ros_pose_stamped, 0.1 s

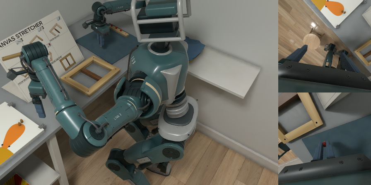R 423 -268 887, 0 -1 -100, 87 -49 0, 11. L 329 381 1072, 0 1 -100, 26 -97 -1, 110. Base. Camera -139 901 1772, 18 -69 -70, -95 -31 6
right_pose: {position: {x: 0.4234, y: -0.2676, z: 0.8872}, orientation: {x: 0.863, y: 0.506, z: -0.003, w: 0.003}}
right_gripper: {position: 0.0115}
left_pose: {position: {x: 0.3295, y: 0.3807, z: 1.0719}, orientation: {x: -0.992, y: -0.130, z: 0.001, w: 0.003}}
left_gripper: {position: 0.1100}
base: {forward: 0.0000, left: 0.0000, turn_left: 0.000}

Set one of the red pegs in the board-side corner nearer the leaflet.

right_pose: {position: {x: 0.4364, y: -0.2193, z: 0.8772}, orientation: {x: 0.869, y: 0.494, z: -0.004, w: 0.003}}
right_gripper: {position: 0.0000}
left_pose: {position: {x: 0.3295, y: 0.3809, z: 1.0715}, orientation: {x: -0.992, y: -0.130, z: 0.001, w: 0.002}}
base: {forward: -0.0002, left: 0.0000, turn_left: 0.000}
